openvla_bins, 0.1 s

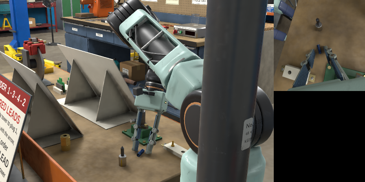R 19 178 1079, -20 97 -11, -90 -14 42, 36. Base. Camera 535, 0 -95 -32

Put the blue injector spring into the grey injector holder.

128 128 128 128 128 128 67 128 128 128
